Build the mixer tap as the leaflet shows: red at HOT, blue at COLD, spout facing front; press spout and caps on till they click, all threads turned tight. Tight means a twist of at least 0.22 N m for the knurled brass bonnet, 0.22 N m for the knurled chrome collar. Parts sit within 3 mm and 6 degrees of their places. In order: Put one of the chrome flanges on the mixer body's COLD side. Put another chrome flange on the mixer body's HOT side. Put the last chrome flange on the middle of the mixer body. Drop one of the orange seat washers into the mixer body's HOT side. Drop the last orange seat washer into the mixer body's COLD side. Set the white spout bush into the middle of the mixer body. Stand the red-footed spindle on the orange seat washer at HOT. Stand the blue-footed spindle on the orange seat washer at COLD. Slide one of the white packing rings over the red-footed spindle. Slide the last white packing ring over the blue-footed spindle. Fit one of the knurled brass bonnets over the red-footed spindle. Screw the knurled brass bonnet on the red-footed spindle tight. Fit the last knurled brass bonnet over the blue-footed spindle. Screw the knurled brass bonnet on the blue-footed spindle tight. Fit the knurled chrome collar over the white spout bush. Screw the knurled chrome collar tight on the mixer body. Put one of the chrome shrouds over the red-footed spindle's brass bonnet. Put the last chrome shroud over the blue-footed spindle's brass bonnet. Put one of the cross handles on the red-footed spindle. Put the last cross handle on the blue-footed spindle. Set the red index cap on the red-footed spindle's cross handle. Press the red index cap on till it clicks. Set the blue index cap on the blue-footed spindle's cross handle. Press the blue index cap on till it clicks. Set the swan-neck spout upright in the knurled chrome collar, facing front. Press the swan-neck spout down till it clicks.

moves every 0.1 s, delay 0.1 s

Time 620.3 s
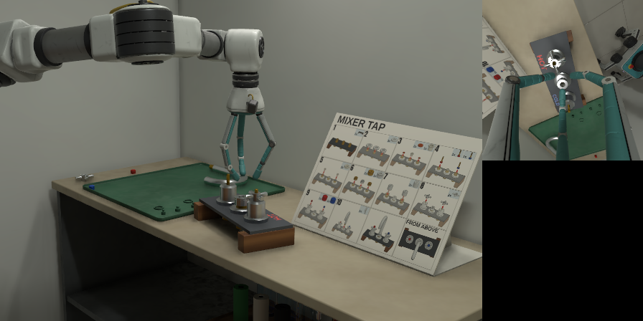C513 R501599656500600500406500533037t500475699i521512699m478512699e456514575

R448510551500499500500
R448509551
R448510551
R448509551
R449509551501499500500
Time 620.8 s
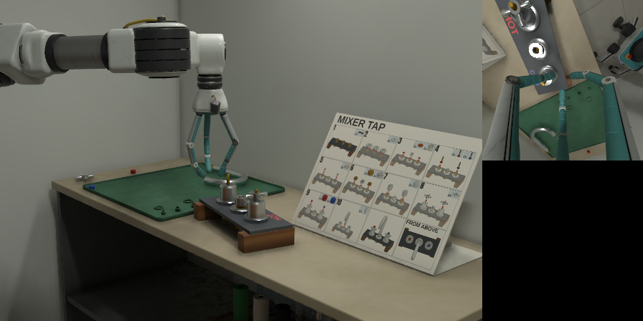C513 R480603677501600499405501532037t500475699i521512699m478512699e463522587

R448509551
R448509551500498500500
R448510551
R449510551e504532558
R449509551501499500500e501527556
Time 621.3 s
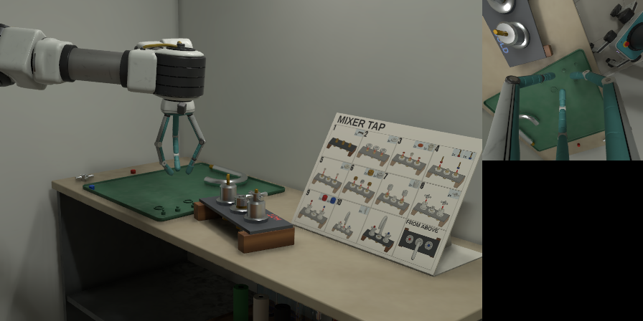C513 R459608699501600499405501531037t500475699i521512699m478512699e468536608

R449509550501499500500
R448509550
R448509551500499500500
R448509551500498500500
R449509551
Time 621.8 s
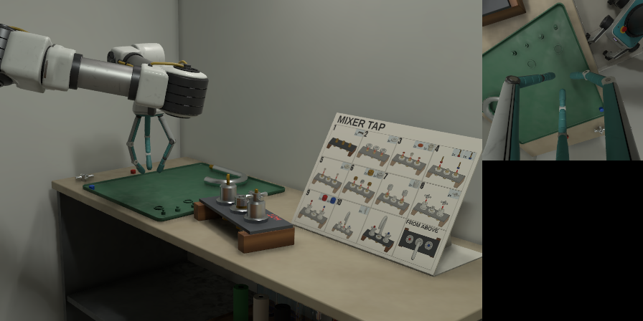C513 R438612720500600499404500530037t500475699i521512699m478512699e467548634

R449510550
R449509550501499500500
R448509550
R448509550501499500500
R448509551
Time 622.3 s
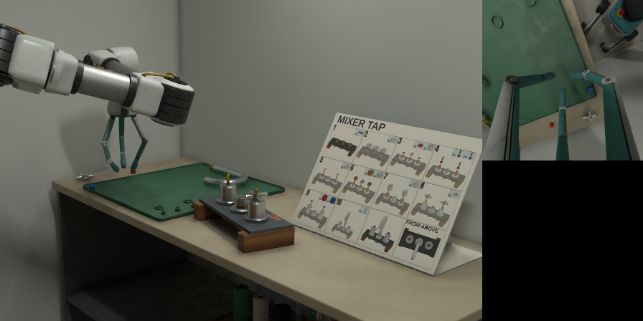C513 R417617742500600499404500528037t500475699i521512699m478512699e457558661

R449510551
R449509551501499500500e459504551
R449509550e456501550
R452508546
R459507540
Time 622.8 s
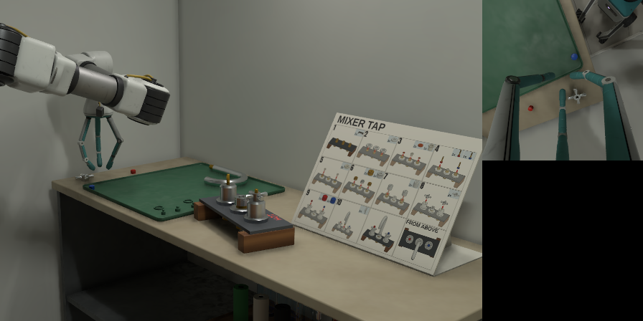C513 R398621761500600499404500527037t500475699i521512699m478512699e440561684

R470505528
R483502516
hold
hold
hold
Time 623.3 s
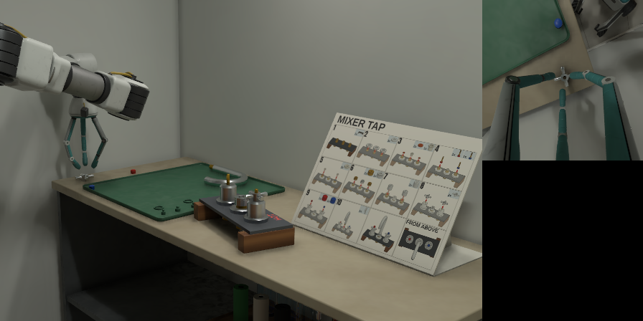C513 R385624775500600499404500526037t500475699i521512699m478512699e428561695

hold
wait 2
R499499499
R500499498
hold
hold
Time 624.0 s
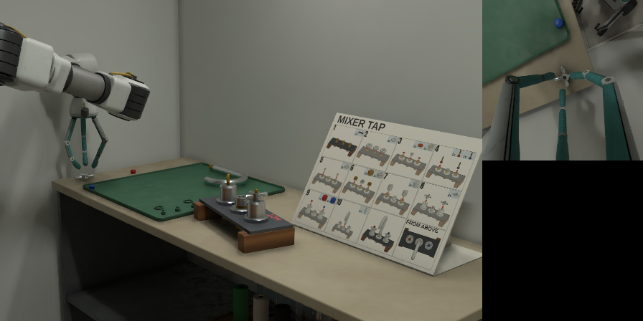C513 R385624775500600500404500527037t500475699i521512699m478512699e428561695

R499499499
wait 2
R499510499m501500500
R499521499
R499528499
R498525499
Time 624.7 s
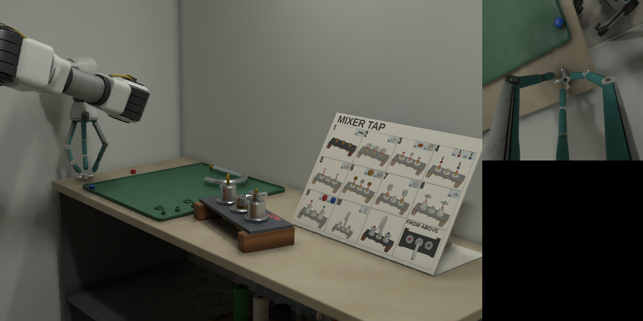C513 R385628775500600500404500526036t500475699i521512699m479512699e428562694

R498516499
hold
hold
hold
hold
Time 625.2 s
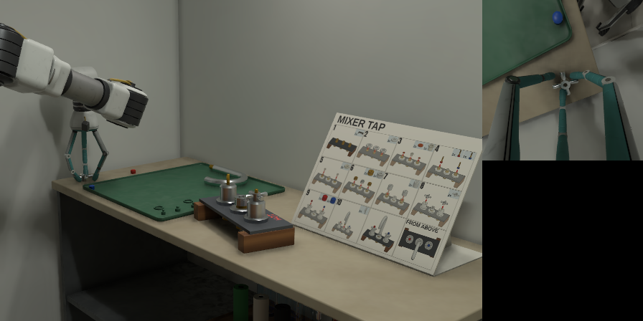C513 R385633775500600500404500527036t500475699i521512699m479512699e427565693

Rt500505500i495497500m504497500
Rt500511500i490495500m509495500
Rt500507500i494497500m506497500
Rt500504499i493497498m507496498
Rt500507497i488493495m512493495
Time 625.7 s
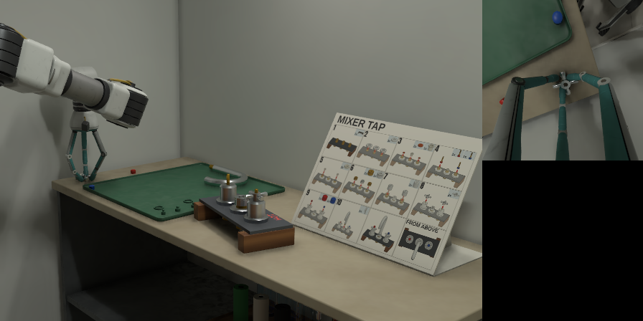C513 R385633775500600500404500527021t500484699i515508700m484509700e427565693

Rt500513495i481489492m520489492
Ri481491492
Ri480492492
R500493499i480493492
R501483498
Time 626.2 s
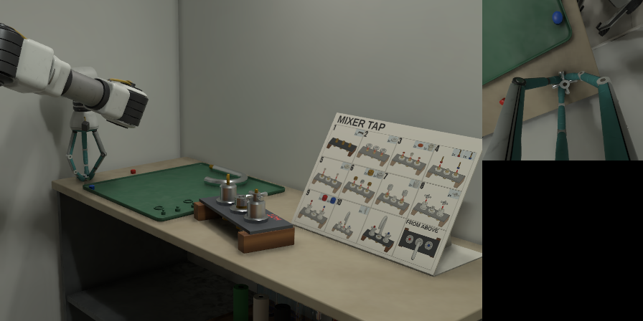C513 R385633775500600500404500527013t500490696i514504698m486505698e427565693

R508474492m519493493
R519472483
R532475472t500506498m519494493
R542479464i480493492
R547482459e543491460
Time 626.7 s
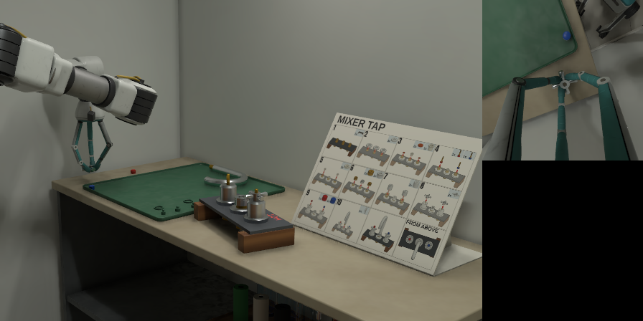C513 R392624769500600500404500527013t500490697i514504698m486505698e433563690

R550483457500501500500
R550484457
R550485456499501500500i479494493
R550485457499501500500
R550485456i479494492
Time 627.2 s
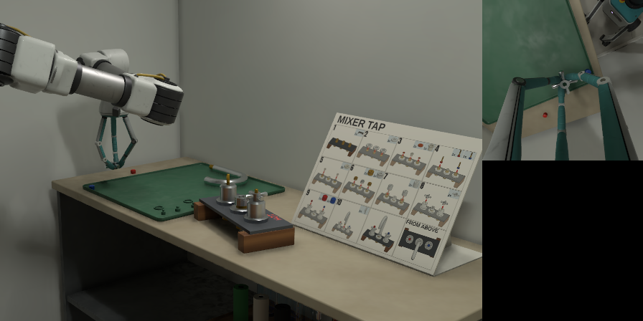C513 R411619753500600501404499527013t500490697i514505698m486505698e451559671

R550484457499502499500
R550484456m520495493
R550484457499502500500
R550485457
R550484457500501500500
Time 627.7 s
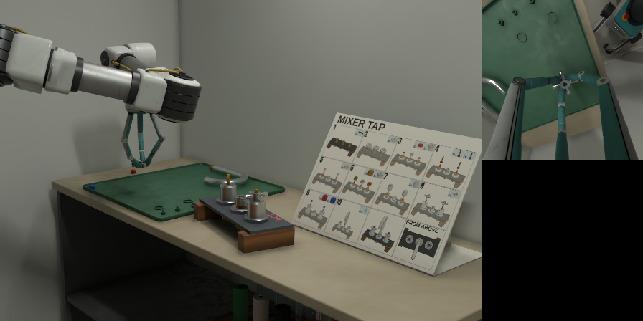C513 R433613735500600500404500529013t500490696i514505698m486505698e462553649

R550484457500501500500
R549484456499502500500e511476447
R550484456e508475449
R550485456e505475450
R550484457500501499500e503474451
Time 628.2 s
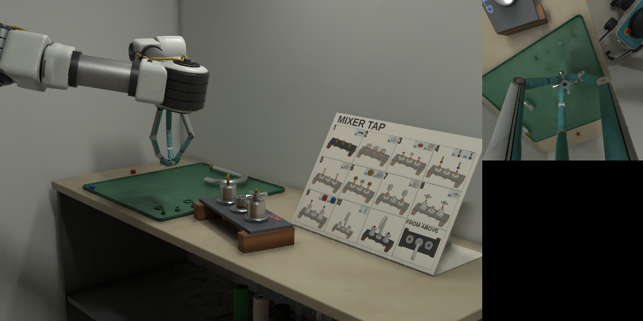C513 R456606715500600500405500531013t500490696i514505698m486505698e468544627

R550484457500501499500e500477452
R550484457i478494492
R550484457500501500500
R550484457m521495492
R546485460
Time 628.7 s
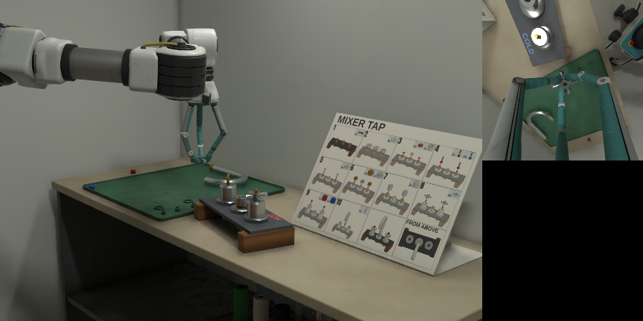C513 R476601699500600500405500532013t500490696i514505698m486505698e468534608

R539487465
R527490475t500505498
R515494486i478495491
hold
Rm521495492
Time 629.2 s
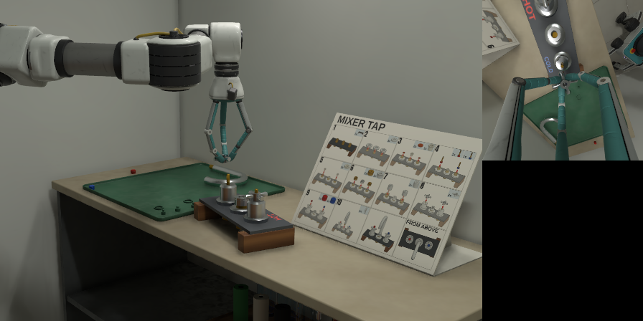C513 R492597686500600500406500533013t500490696i514505698m486505698e466528597

R498498499500501499500
R498498499
hold
R499499498500500500500
R502505487t500504499
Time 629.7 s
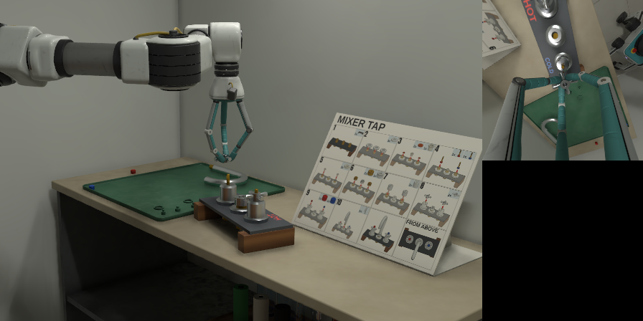C513 R492597686501600500406501534013t500491696i514505698m486505698e466528597

R506511477500501500500
R505513477
R503511486
R500509496i478495492
R499509500
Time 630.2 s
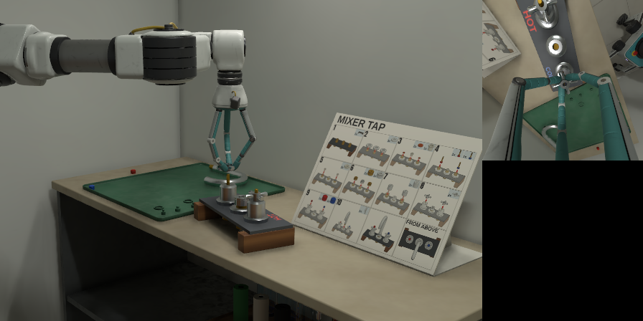C513 R494601679500600500406500535013t500490696i514505698m486505698e464525592

R498511499m522496492
R498513499
R498514499
R499514499i477494492
R499510499i478495492
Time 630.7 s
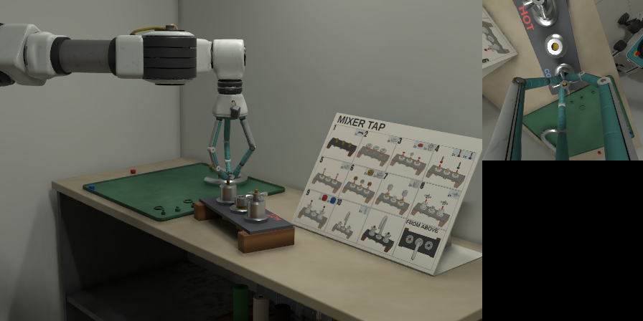C513 R494607679500600500406500534013t500490696i514506698m486506698e465525592

hold
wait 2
R498498499
Rt500503499
Rt500502499i489497496m511498496
Rt500501500i500500501m501500500
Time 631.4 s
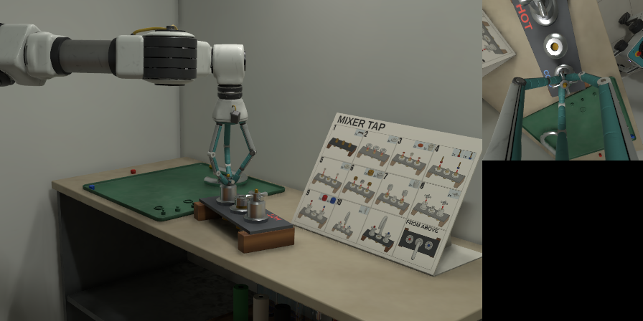C513 R494609679500600500406500534013t500490696i514506698m486506698e465526592

Rt500499500i501501500m499500500
Rt500498500i501501500m499501500
Rt500498500i501501500m499501500
Rt500497500i502501500m499502500
Rt500491501i505504500m495505500
